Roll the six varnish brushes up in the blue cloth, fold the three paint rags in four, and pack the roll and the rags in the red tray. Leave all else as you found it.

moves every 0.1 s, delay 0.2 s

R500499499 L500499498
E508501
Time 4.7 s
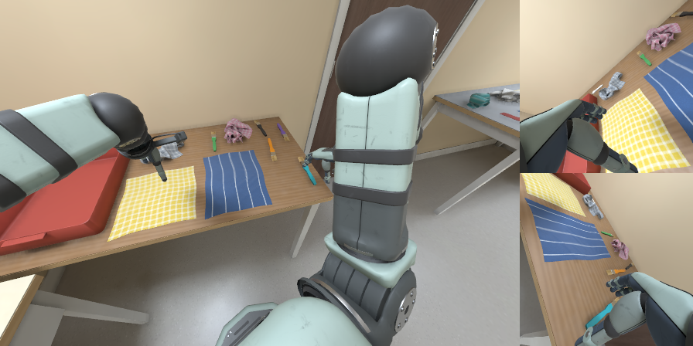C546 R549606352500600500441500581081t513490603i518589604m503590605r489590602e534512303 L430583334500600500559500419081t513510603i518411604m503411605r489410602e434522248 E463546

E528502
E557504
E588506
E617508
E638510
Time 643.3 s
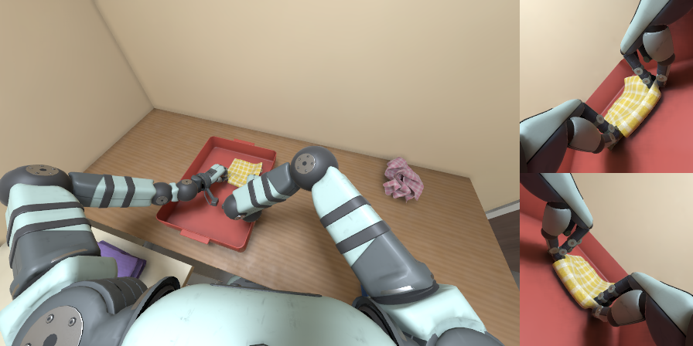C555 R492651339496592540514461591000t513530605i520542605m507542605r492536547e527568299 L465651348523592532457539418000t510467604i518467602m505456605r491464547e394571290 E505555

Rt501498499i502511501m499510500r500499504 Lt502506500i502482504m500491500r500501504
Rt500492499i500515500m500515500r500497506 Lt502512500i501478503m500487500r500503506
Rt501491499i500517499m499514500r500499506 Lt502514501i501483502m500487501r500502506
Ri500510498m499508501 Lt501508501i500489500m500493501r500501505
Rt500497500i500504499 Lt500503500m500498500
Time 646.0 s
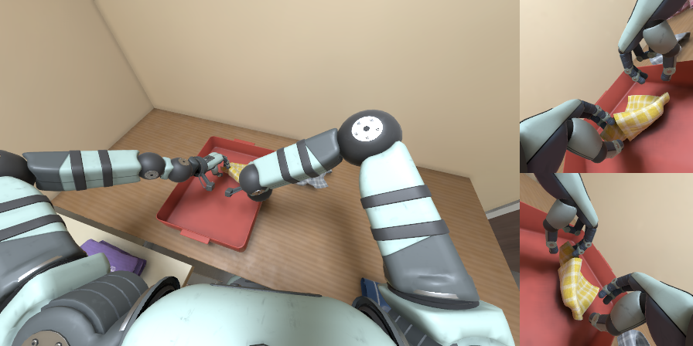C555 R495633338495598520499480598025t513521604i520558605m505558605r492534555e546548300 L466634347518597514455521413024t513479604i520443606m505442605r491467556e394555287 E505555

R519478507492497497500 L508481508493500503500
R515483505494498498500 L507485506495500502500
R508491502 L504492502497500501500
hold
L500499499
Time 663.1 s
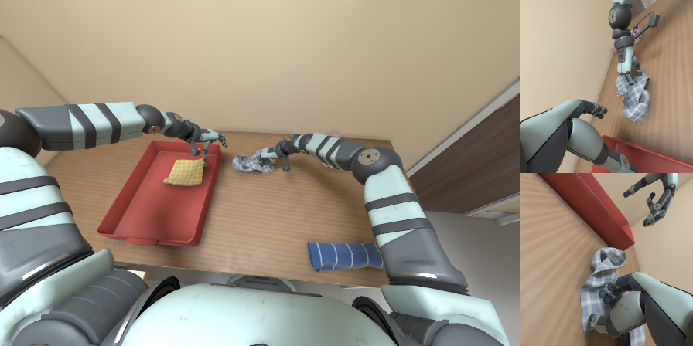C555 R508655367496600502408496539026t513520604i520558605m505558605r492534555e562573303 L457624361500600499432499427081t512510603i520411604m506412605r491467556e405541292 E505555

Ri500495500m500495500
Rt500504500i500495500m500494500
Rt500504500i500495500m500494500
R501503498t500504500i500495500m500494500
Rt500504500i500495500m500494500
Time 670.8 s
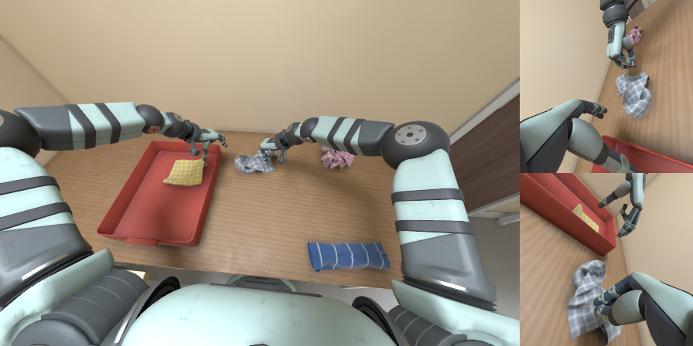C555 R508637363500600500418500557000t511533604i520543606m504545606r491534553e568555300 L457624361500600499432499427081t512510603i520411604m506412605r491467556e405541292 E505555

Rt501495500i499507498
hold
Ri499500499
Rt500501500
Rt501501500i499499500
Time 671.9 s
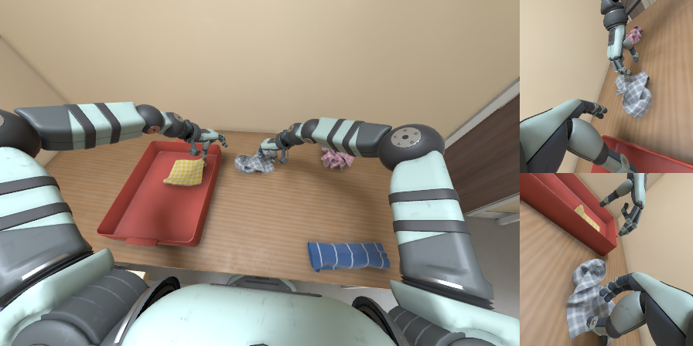C555 R509639364499600500416499554035t513516604i520562605m505563606r492533556e568557301 L457624361500600499432499427081t512510603i520411604m506412605r491467556e405541292 E505555

R503507504501495502500
R503508503501495502500
R502508502501495502500
R501508500502495501500
R501508499501497501500
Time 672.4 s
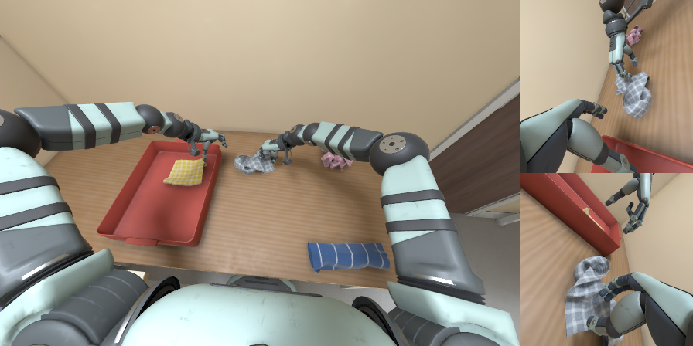C555 R510644367496600502411495546035t513516604i520562605m505563606r492533556e567562302 L457624361500600499432499427081t512510603i520411604m506412605r491467556e405541292 E505555

R501509499
R501509499
R500509498
R501508499
R501507499
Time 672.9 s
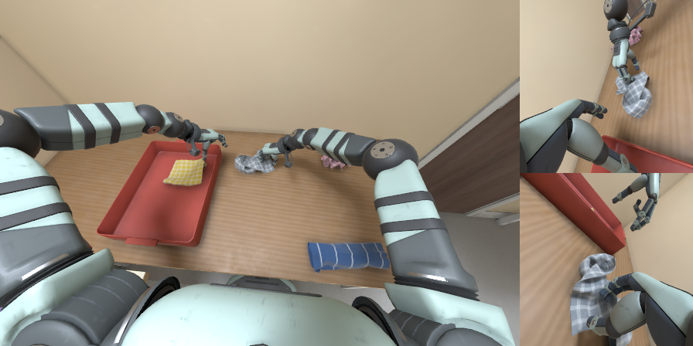C555 R510649367494600502410494543035t513516604i520562605m505563606r492533556e566567302 L457624361500600499432499427081t512510603i520411604m506412605r491467556e405541292 E505555

R501507498
R501506499
R501503499
R500501498
hold
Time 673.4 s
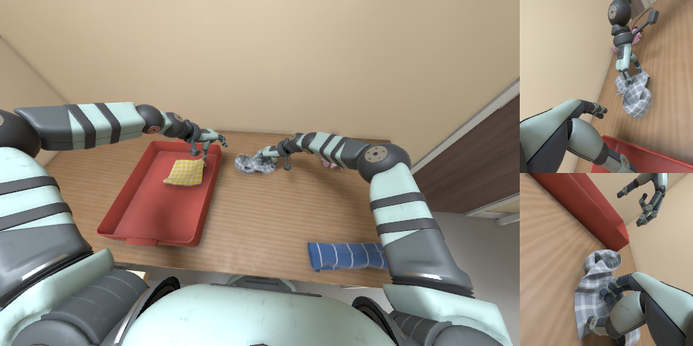C555 R510653367494600502410494543035t513516604i520562605m505563606r492533556e565570303 L457624361500600499432499427081t512510603i520411604m506412605r491467556e405541292 E505555

hold
R500501500501499500500
R500503500
R500503499
hold
hold
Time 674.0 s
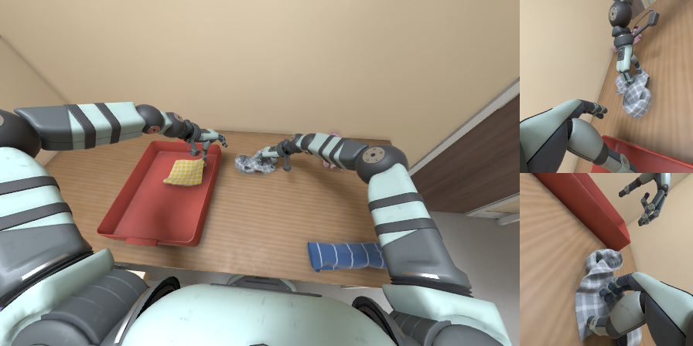C555 R509654368494600503409494542035t513516604i520562605m505563606r492533556e564572303 L457624361500600499432499427081t512510603i520411604m506412605r491467556e405541292 E505555

hold
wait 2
R501501499m500500499
R501502499
R501503499
Rm501500500
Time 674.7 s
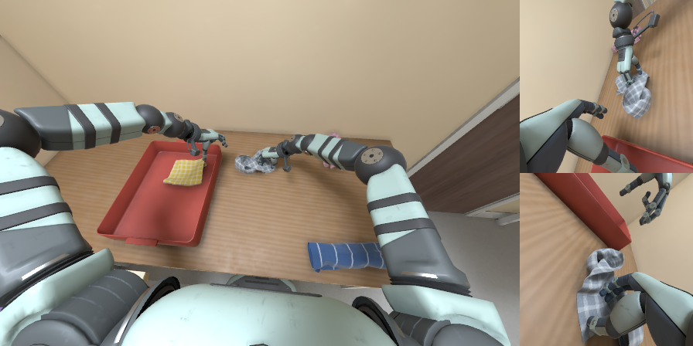C555 R509655368494600503410494542034t513516604i520562605m505562605r492533556e564572303 L457624361500600499432499427081t512510603i520411604m506412605r491467556e405541292 E505555

R501503498i500501500
Rt499501500
Rm500500501
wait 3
Rm499501500
Rt499501500
hold
hold
R500503499499500498500i501500499
R500504499498500497500t499502500
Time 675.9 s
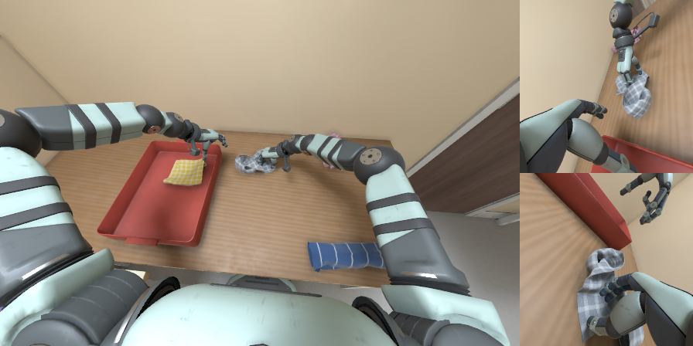C555 R509655368495600503410494542035t513516604i520563605m505563605r492533556e563573303 L457624361500600499432499427081t512510603i520411604m506412605r491467556e405541292 E505555

R500503499498500497500i501500500
hold
Rt500501501
Rm501501501
Ri500501500
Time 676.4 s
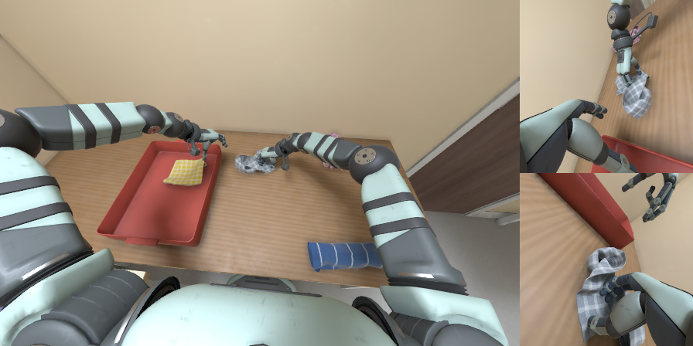C555 R509655368498600501409498542033t512517604i521562605m505562605r492533556e561572304 L457624361500600499432499427081t512510603i520411604m506412605r491467556e405541292 E505555

R501504498i499501500
Rt500499500
Rm500502501
Ri500501501
hold
Rt500498500
Rt500498499
R501503498m499502501
Rt500505500i500496500m500497501
Rt500505500i500494500m500495500
Ri500494500m500495500
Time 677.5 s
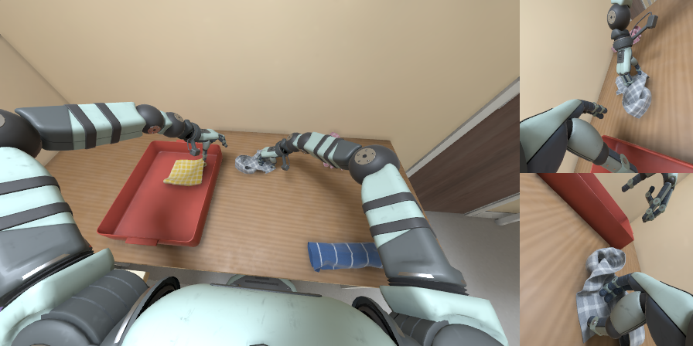C555 R509655368498600501409498542034t512516604i520562606m505562605r492533556e561572304 L457624361500600499432499427081t512510603i520411604m506412605r491467556e405541292 E505555

Rt500505500i500493500m500494500
Ri500493499m500495500
Rt500504500i500492499m500495500
Rt500504500i500493500m500495500
R502504497t500504500m500495500
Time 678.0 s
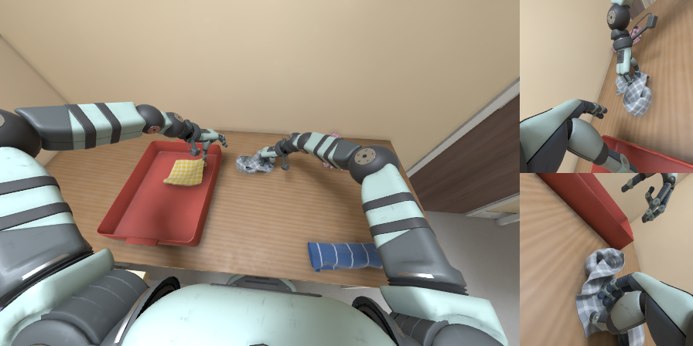C555 R509655368498600501409498542019t512523605i520554606m505554605r492533556e561572303 L457624361500600499432499427081t512510603i520411604m506412605r491467556e405541292 E505555

Rt500505500i500494500m500495500
R502504497499500499500t500505500i500492499m500495500
Rt500505500i500492499m500495500
Rt500505500i499493499m500495500
Rt500505500i499494499m500495500
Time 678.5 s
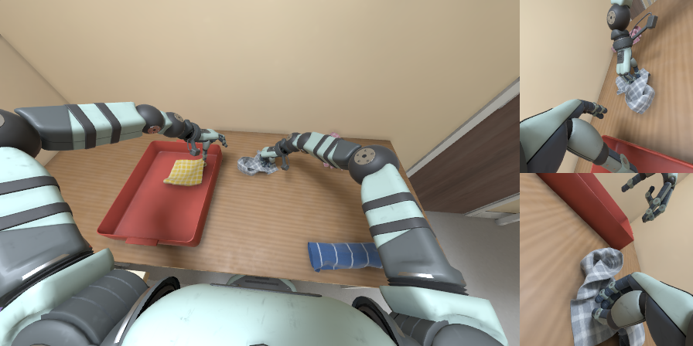C555 R509655368498600501409498542005t513529605i521546606m505546605r492533556e561572304 L457624361500600499432499427081t512510603i520411604m506412605r491467556e405541292 E505555

Rt500505500i500495499m500495500
Rt500506500m500495500
Rt500507499m499500500
Rt500509498i499498499m499498499
R502503498t501514495i497495498m499494497r500501498
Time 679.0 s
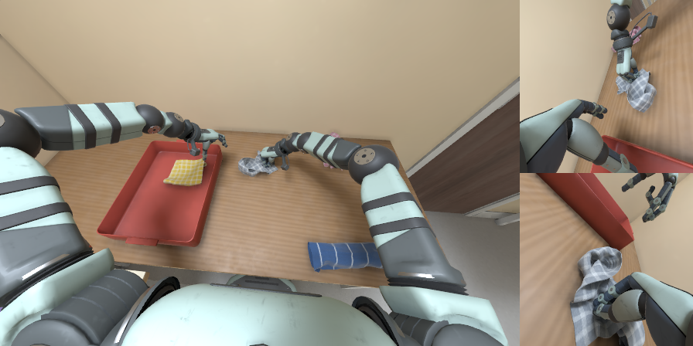C555 R509655368498600501409498542000t513533606i521539605m506540606r492533556e561572304 L457624361500600499432499427081t512510603i520411604m506412605r491467556e405541292 E505555

Rt502520491i496492496m499490495r500500497
Rt503523490i496491496m499490495
Rr500500498
R500502498t502520491r500500498
Rr500500498
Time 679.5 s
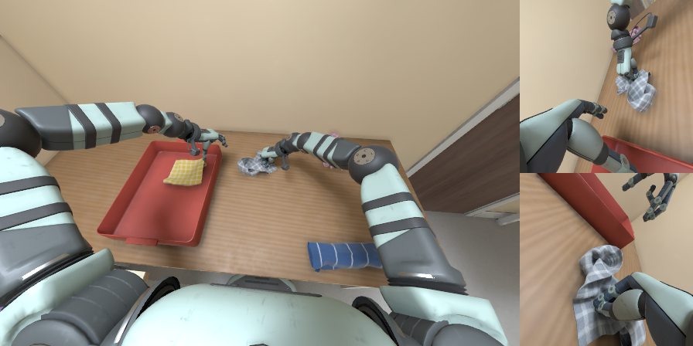C555 R509655368499600500409499542000t513538604i521539604m505538605r492533553e560572303 L457624361500600499432499427081t512510603i520411604m506412605r491467556e405541292 E505555

R500503498r500500498
Rr500500498
Rr500500498
R499503499r500501498
Rr500501498
hold
Rr500501499
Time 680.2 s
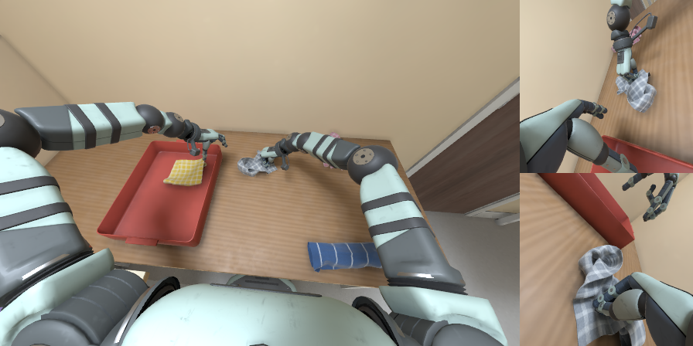C555 R509655369499600500409499542000t513538604i521537604m505538605r492534549e560572304 L457624361500600499432499427081t512510603i520411604m506412605r491467556e405541292 E505555

hold
R499502498r500501499
hold
R499503499
hold
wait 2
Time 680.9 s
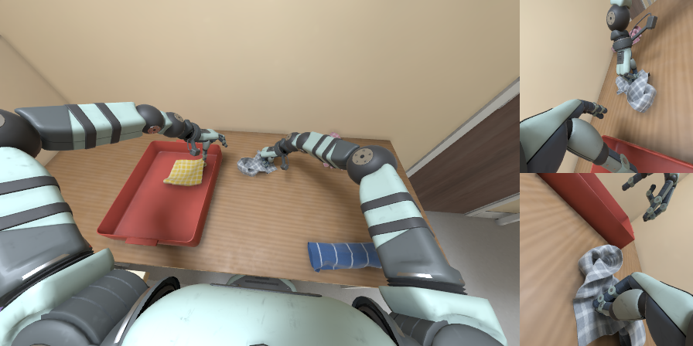C555 R509655369499600500409499542000t513538604i521537604m505538605r492536547e560573304 L457624361500600499432499427081t512510603i520411604m506412605r491467556e405541292 E505555

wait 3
R500496498
R499491498
R499487498500500499500t502519491
R500484497500501499500
R501482497500503500500
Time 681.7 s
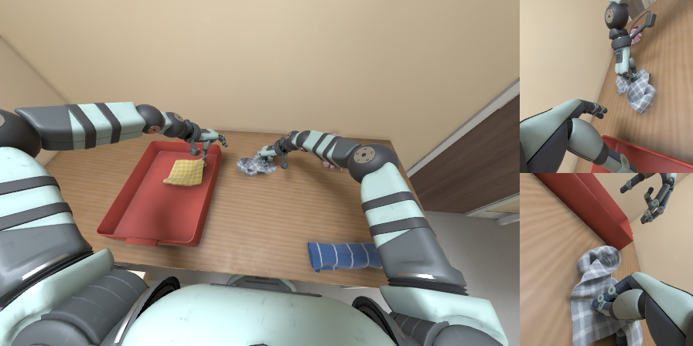C555 R508653368499600500409499542000t513538604i521537604m505538605r492536547e560571303 L457624361500600499432499427081t512510603i520411604m506412605r491467556e405541292 E505555

R501482496500506500500
R501483495500507500500
R502483493500507500500t500498500i499504501m500503500r500499503
R502484492500508500500r500499505
R502485491500508500500r500499506
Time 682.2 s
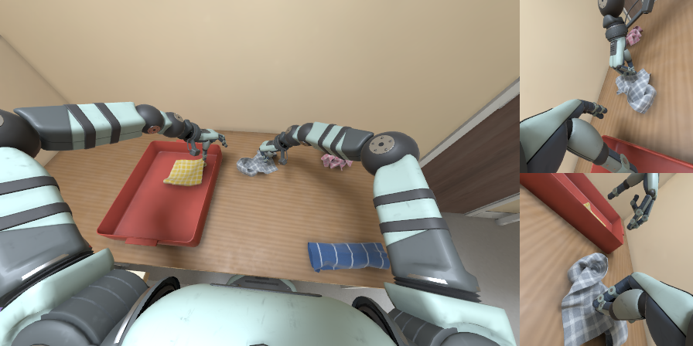C555 R508644367500600500413500550000t513539604i521538604m505538605r492536547e563562303 L457624361500600499432499427081t512510603i520411604m506412605r491467556e405541292 E505555

R501486491500506500500t501503499i500501500r500499505
R502488492500505500500t501503499i501502500
R501493495
Rt500503499
Rt500502499
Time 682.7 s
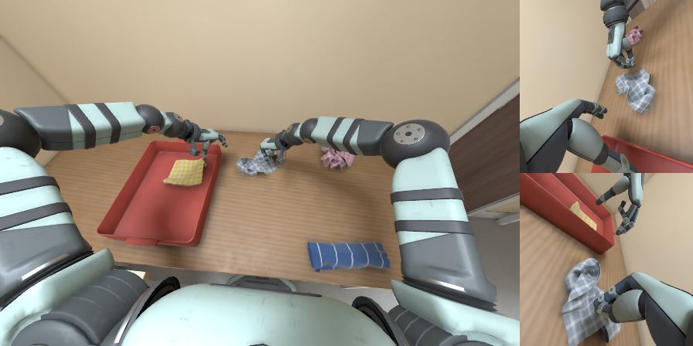C555 R509637363500600500420500560000t512536604i520539605m505541605r492534554e567554300 L457624361500600499432499427081t512510603i520411604m506412605r491467556e405541292 E505555

hold
Ri501503501m499501500
R501499498r500500499
Rt500503499
Ri501501500m500499500r500500498
Rt500501499i501502500m500501500 Lt500498501i500506501m500503500
Rt500492501i502510502m500508502r500500501 Lt500494501i500510501m500507500
Rt499480501i503521502m500520502r500500502 Lt500491501i500512501m500510500
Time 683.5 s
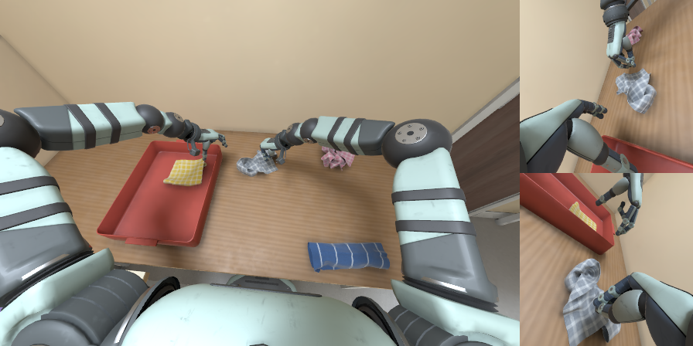C555 R509637363500600500420500560000t512537604i521540605m504542605r492534553e568554300 L457624361500600499432499427081t512510603i520411604m506412605r491467556e405541292 E505555

Rt500476500i501525501m500522501r500500503 Lt500489501i500511500m500511500
Rm501517499 Li500510500m500511500
Ri499510498m501508499 Lt500495499i500510500m500511500
Ri499504499 Lt500496498i500505500m500511500
Lt500493499i500505500m500505500
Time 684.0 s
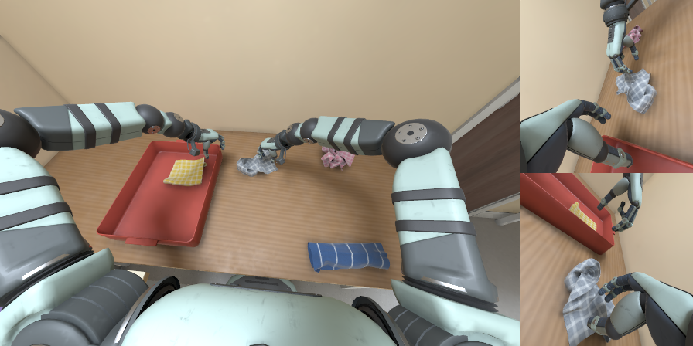C555 R509637363500600500420500560038t512514604i522564606m504565606r492534555e568554300 L457624361500600499432499427056t512497606i520429605m506427605r491467556e405541292 E505555

Rt501500501i499500500 Lt500491500i500504500m500504500
Rt501501501i499499500m500499500 Lt500498500i500502500
Lt501493499i500505499m499506499r500500499
Lt500499500i500501500m500501500
Lt500496500
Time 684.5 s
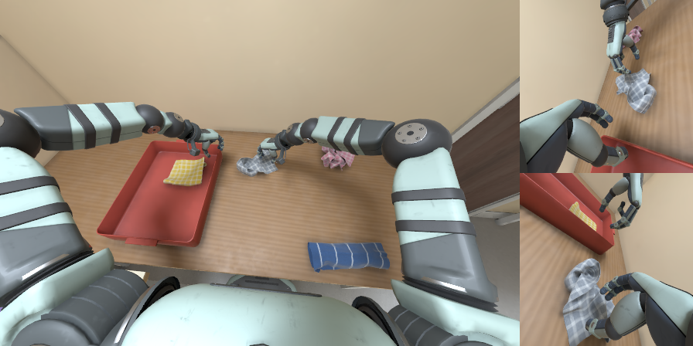C555 R509637363500600500420500560041t512512604i520566606m505566606r492534555e568554300 L457624361500600499432499427041t513490605i520436605m506436605r491467556e405541292 E505555

Li500498500
Li500499500r500500501
hold
R504498497500502500500 L504499500500499500500
R511495494500506500500 L511500502500495500500
R518492490500508500500 L518501503500492500500
R521491488500509501500 L522502503501490500500
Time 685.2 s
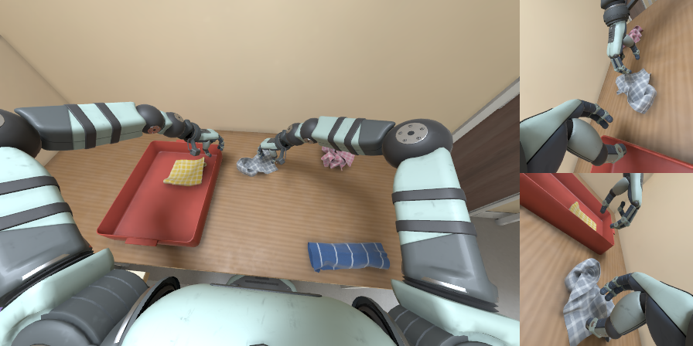C555 R509637362500600500421500561040t512513605i520565606m505566606r492534555e568553300 L457624361500600499432499427036t513485604i520436605m506437605r491467556e406541292 E505555

R522491487500511500500e521492491 L522503504501489500500
R521490487500511500500 L521503505500489500500
R520490487500511500500 L520504505500488500500
R521490487500512500500 L519504505501488500500
R521489486499513501500 L518505504501488500500
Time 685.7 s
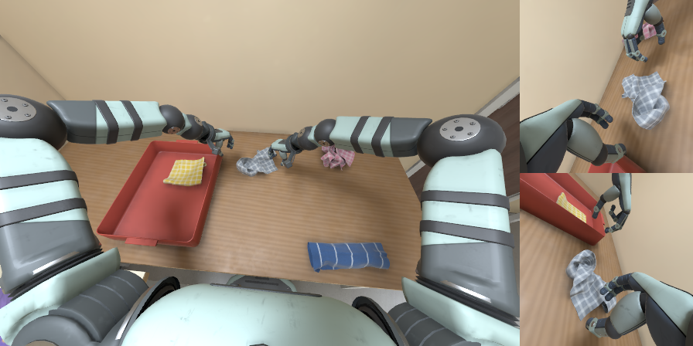C555 R519632357500600500433500575040t512513605i520565606m505566606r492534555e579547295 L468626364500600499447499415036t513485604i520436605m506437605r491467556e414541298 E505555

R520489485499513502500 L517505503500488500500
R519489485499512504500 L516506503500489500500
R519489486499511507500 L515508504500491500500
R519489486499510509500 L514509504500492500500
R518489486499510510500 L513510504500492501500
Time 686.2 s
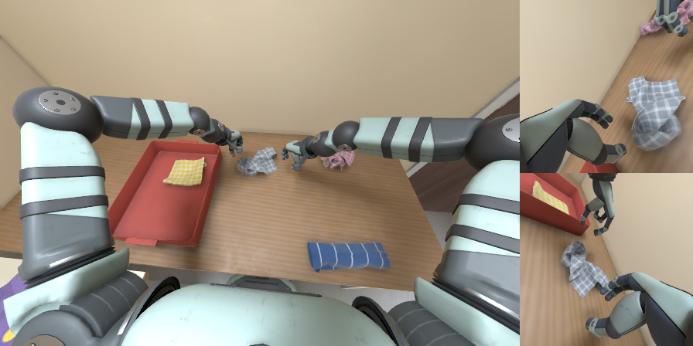C555 R530626350496600500453498588040t512513605i520565606m505566606r492534555e589542288 L477629367500600500467500406036t513485604i520436605m506437605r491467556e426541303 E505555

R516489485499510511500 L512511504501492500500
R515489485499510511500 L510512503501492500500
R514490486499510510500 L507511502500492500500
R512490487499510510500 L506510501500493500500
R511490488499509510500 L503511500500494500500
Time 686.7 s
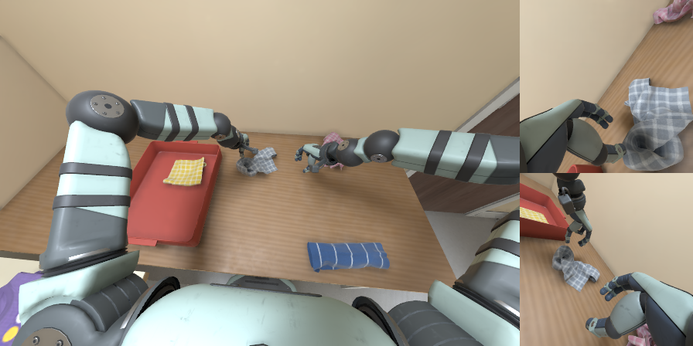C555 R539621342477597501472493596040t512513605i520565606m505566606r492534555e604543276 L484635370500600500482500402036t513485604i520436605m506437605r491467556e436546308 E505555

R509490489498508510500 L501510501500496500500
R508491489498506510500 L499510500500497500500
R507492490498505509500 L499509500
R506493491498505509500 L499508500500499500500
R505493492498505509500 L499508499
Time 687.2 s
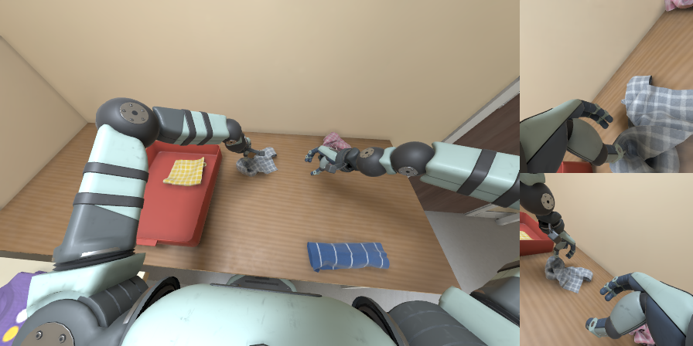C555 R544615336459591503490492599040t512513605i520565606m505566606r492534555e614547264 L486641371500600500492500400036t513485604i520436605m506437605r491467556e441550310 E505555

R504493492498505508500 L500507499501499500500
R503494493498505507500 L500506500
R502495494499503506500 L499505499500499500500
L498503499
hold
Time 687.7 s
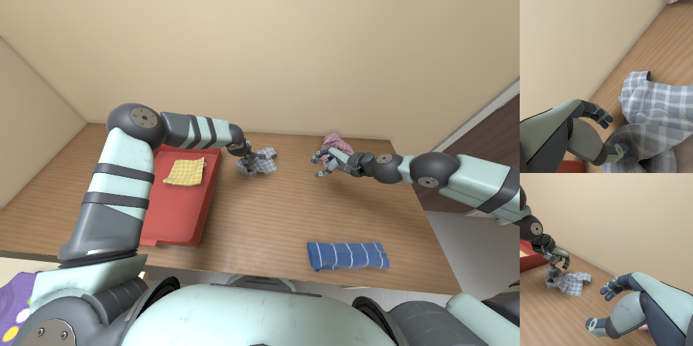C555 R547612332445583505501495600040t512513605i520565606m505566606r492534555e619551256 L486646371500600500494500400036t513485604i520436605m506437605r491467556e443553311 E505555

hold
R499499499 L499499499
hold
R499499499500501500500
hold
R498499499
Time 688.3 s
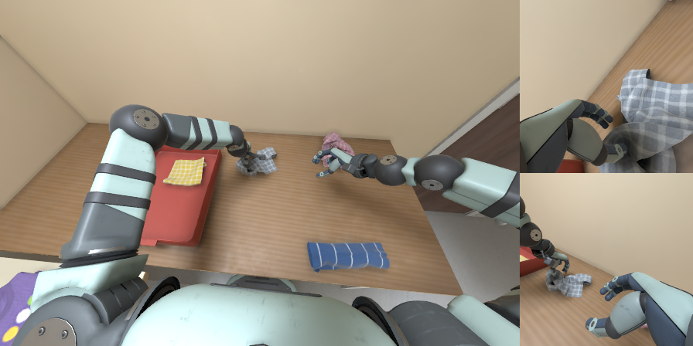C555 R547611332443582505502495600040t512513605i520565606m505566606r492534555e620552255 L486647371500600500495500400036t513485604i520436605m506437605r491467556e443554311 E505555

hold
hold
Lt500499500i500501500m500501500
Lt500496500i500504500m500504500
Lt500495500i500505500m500505500
L499500499i500505500m500505500
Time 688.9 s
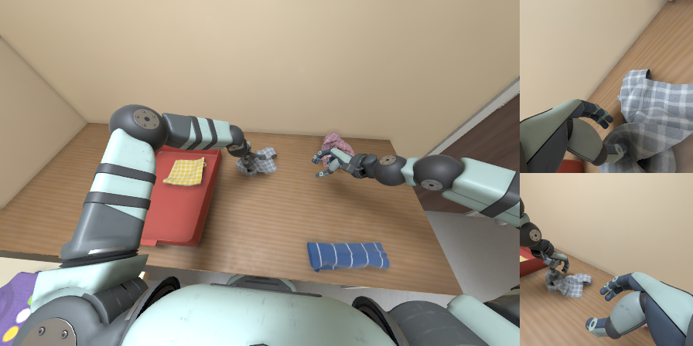C555 R547611332443582505502495600040t512513605i520565606m505566606r492534555e620552255 L486647371500600500495500400035t513485604i520437605m506437605r491467556e443554311 E505555

Lt500496500i500505500m500505500
Lt500496500i500505500m500505500
Lt500496500i500505500m500505500
Lt500496500i500505500m500505500
Lt500496500i500505500m500505500
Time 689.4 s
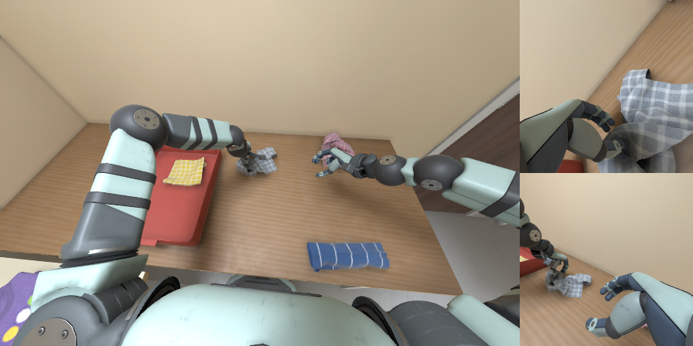C555 R547611332443582505502495600040t512513605i520565606m505566606r492534555e620552255 L486647371500600500495500400021t513478604i520445605m506445605r491467556e443554311 E505555

Lt500496500i500505500m500505500
Lt500496500i500505500m500505500
Lt500495500i500506500m500505500
Lt500495500i500506500m500505500
Lt499495500i500505500m500505500
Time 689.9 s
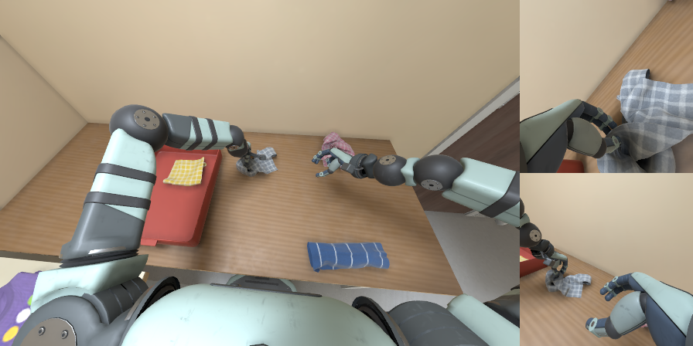C555 R547611332443582505502495600040t512513605i520565606m505566606r492534555e620552255 L486647371500600500495500400008t513473605i520452606m506453605r491467556e443554311 E505555

Lt499495500
Lt500495500i500504499m500504500
Lt500494500i500505499m500505500
L499500498t500493499
Lt500493498i499503499m499505498
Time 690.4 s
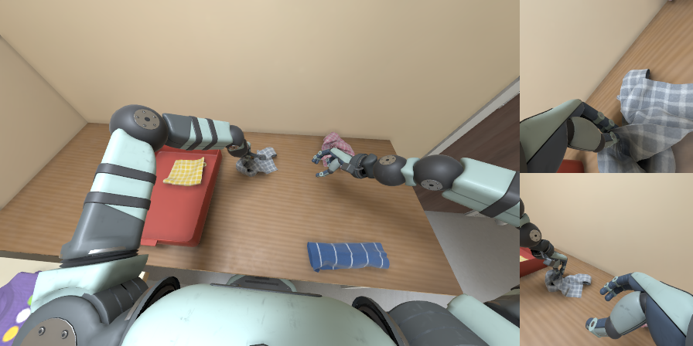C555 R547611332443582505502495600040t512513605i520565606m505566606r492534555e620552255 L486647371500600500495500400000t513468605i521458606m506457607r491467556e443554311 E505555

Lt501484495i497506498m498509495r500499498
Lt502477491i496510496m498512493r500500497
Lt503474489i496511495m498513492
L499500498r500500498
Lr500500498
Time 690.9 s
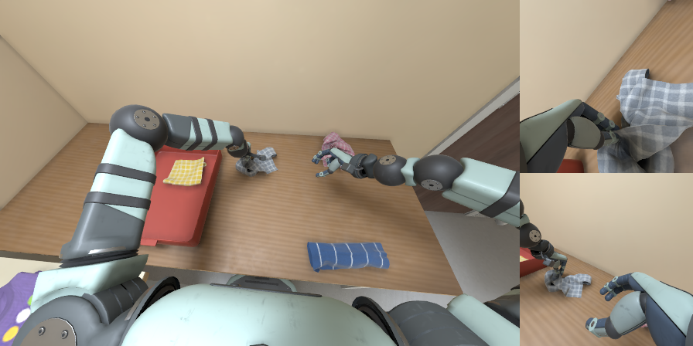C555 R547611332443582505502495600040t512513605i520565606m505566606r492534555e620552255 L486647371500600500495500400000t512467606i521461605m504459607r491466554e443554311 E505555

Li497511495r500500498
Lr500500498
L499500499500500499500r500500498
Lr500499498e497505501
Lr500499498
Lr500499498
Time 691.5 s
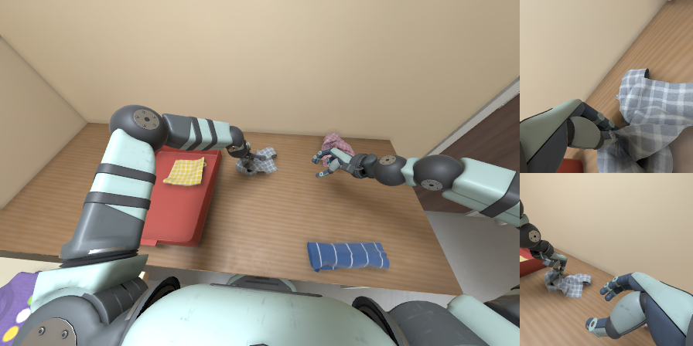C555 R547611332443582505502495600040t512513605i520565606m505566606r492534555e620552255 L486647371500600500495500400000t512466605i520460605m504459607r491466550e443554311 E505555

Lr500499498
hold
Lr500499499
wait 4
L498499498
hold
L498500499
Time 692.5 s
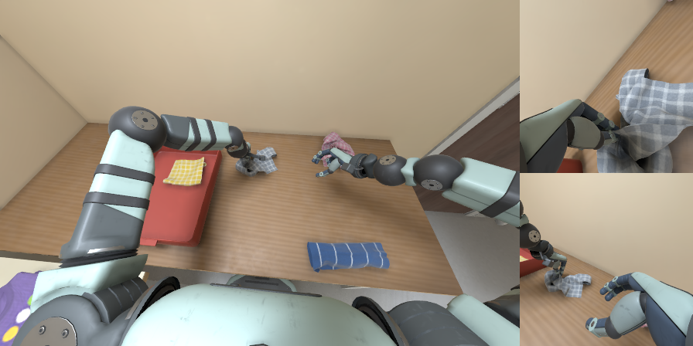C555 R547611332443582505502495600040t512513605i520565606m505566606r492534555e620552255 L486647370500600500495500400000t512466605i520460605m504459607r491464547e442555311 E505555

hold
hold
L499495499
L499491499500501500500
L500489498
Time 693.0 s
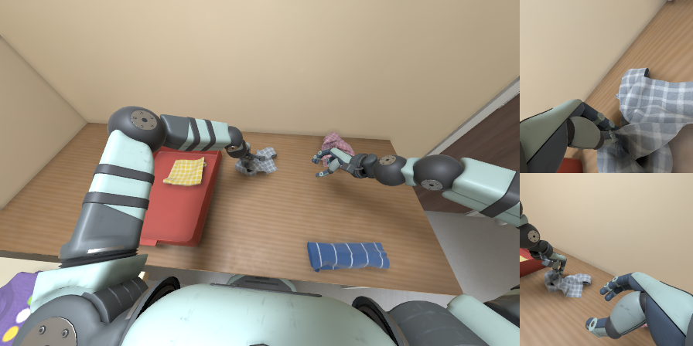C555 R547611332443582505502495600040t512513605i520565606m505566606r492534555e620552255 L486647370500600500495500400000t512466605i520460605m504459607r491464547e442555311 E505555

L500488498
L500486497500501500500
L500484497
L500482497500501500500
L500481497500501500500
